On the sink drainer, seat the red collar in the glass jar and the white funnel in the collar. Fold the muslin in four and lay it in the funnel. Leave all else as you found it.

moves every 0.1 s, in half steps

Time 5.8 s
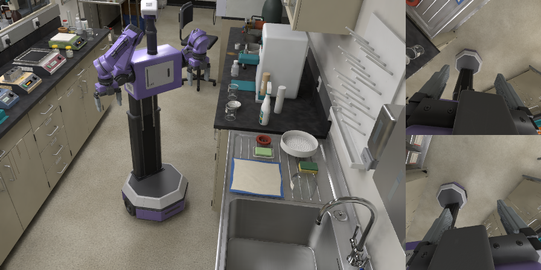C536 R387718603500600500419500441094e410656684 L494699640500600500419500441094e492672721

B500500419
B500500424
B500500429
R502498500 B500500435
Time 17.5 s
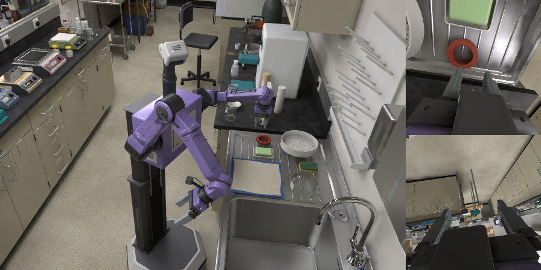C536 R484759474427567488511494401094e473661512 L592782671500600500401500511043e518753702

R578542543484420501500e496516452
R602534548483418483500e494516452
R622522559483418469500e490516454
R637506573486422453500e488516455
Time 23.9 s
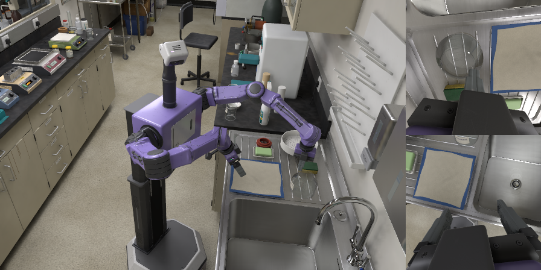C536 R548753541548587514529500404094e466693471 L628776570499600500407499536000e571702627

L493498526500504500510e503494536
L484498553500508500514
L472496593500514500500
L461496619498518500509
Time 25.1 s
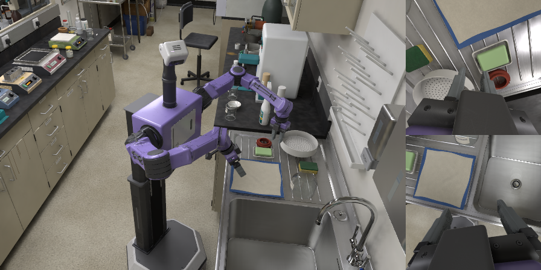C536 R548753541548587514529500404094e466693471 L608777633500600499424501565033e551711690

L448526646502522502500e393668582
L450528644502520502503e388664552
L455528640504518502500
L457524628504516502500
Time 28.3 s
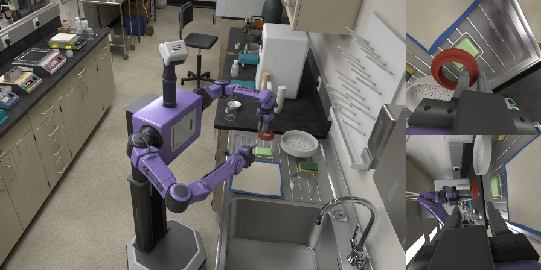C536 R571760585553520582503597475053e484740478 L590773643500600501447499585019e531738703

R524504543540506504500 L475450379498516502500
R521504537534506503500 L476454385498514502500
R519504529528506503497 L480458395498514500500
R513502523522506501500 L483468417498510500500
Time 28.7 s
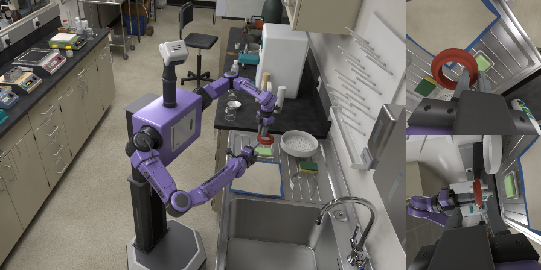C536 R576761591556504583500600494050e483759488 L586765624500600501455499589019e544721697

R509502516516504501500 L486476441498508500500
L491486468
hold
hold
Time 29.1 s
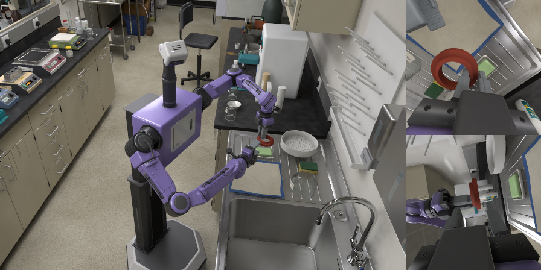C536 R576761593557500582500600500050e482765493 L584763618500600500458500591019e548714693

R500500500
R500500500
R502502502
R511504516 L500500500
R523508533
R532510545
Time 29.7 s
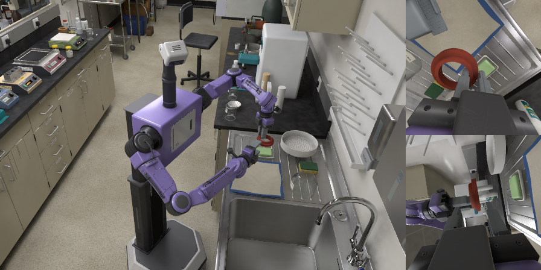C536 R578762595557500582500600500050e483766496 L584763618500600500458500591019e548714693

R534508547e528510553
R530504543
R525500537
R515498523
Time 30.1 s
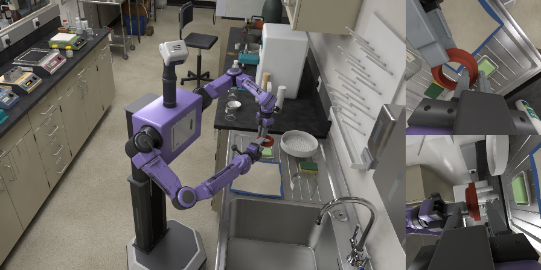C536 R584763604557500582500600500050e488767505 L585763618500600500458500591019e548714693

hold
R502500500
R500500498502500500460
R500500498502500500460
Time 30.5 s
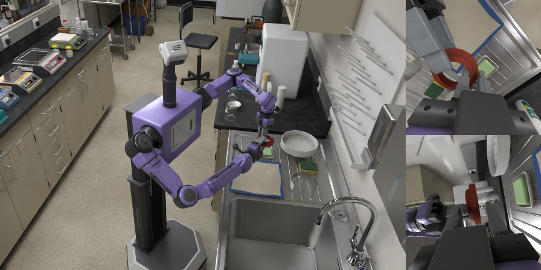C536 R585763605557500582500600500038e489767506 L584763618500600500458500591019e548714693

R498500500500500500462
hold
hold
hold
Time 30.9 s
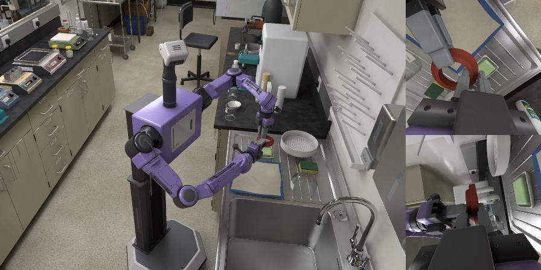C536 R585763605557500582500600500021e489767506 L584763618500600500458500591019e548715693

L500498500500500500513
R500500500500500500500
hold
hold
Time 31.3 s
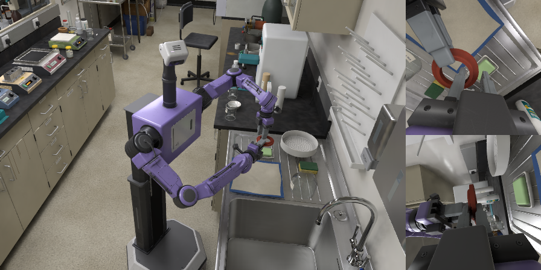C536 R585763605557500582500600500014e489767506 L585763618500600500458500591032e548714693

L500490498
L500470498
L500446498500500500504
L500426500
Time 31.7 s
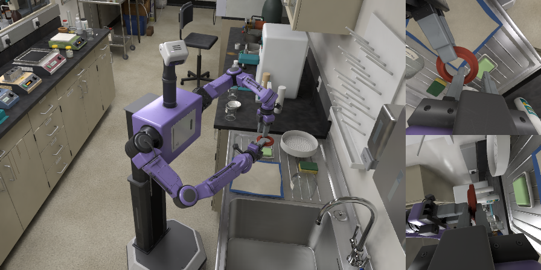C536 R585763605557500582500600500013e489767506 L585757618499600500458500591036e549713693

R498500500496500494500 L498424500
R498500500487500481500 L498436500
R500500500473500461500 L500460500502500500500
R500498500460500442500 L500480500
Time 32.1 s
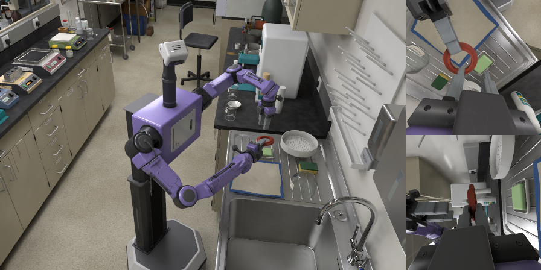C536 R585763605557500582515598490013e489768506 L584746618500600500458500591036e549709692

R500500500449500426500e485526521
R500498500439500412500
R500500500434500403500
R500498500430502397500e483526527
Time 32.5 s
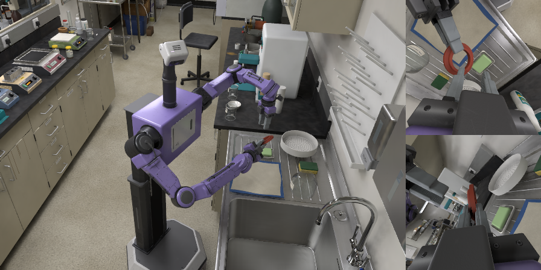C536 R585763605557500582562566457013e486772510 L584746618500600500458500591036e549708692

R500500498428502395500
R500500500428500395500e485522525
R500500500428500395500
R498500500428500395500e489516522
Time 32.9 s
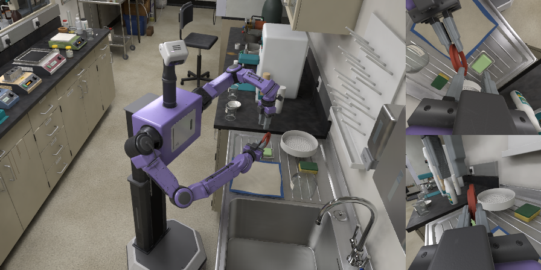C536 R585763605557500582582492443013e484776515 L584746618500600500458499591036e549708692

R500500498428500395500
R498498500430500395500e491514518
R500498500432500399500e493512516
R500500500434502403500
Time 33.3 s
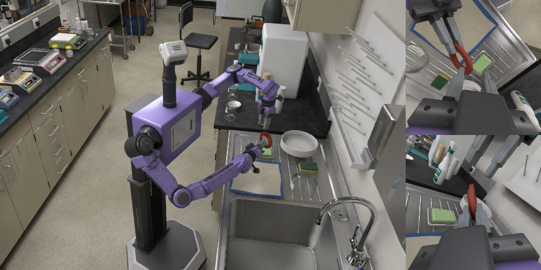C536 R585763605557500582554424463013e482778518 L585746618500600500458499591036e549708692

R500500500439502412500e494506512
R500500500445500420500
R498498500455500434500e496506512
R500498500464500449500
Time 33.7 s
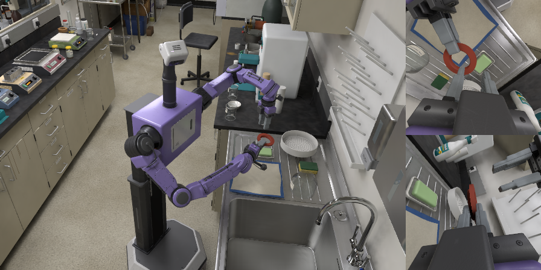C536 R585763605557500582511401493013e482779519 L584746618500600500458499591036e549708692

R498500500477500467500
R500500500489500484500
hold
hold
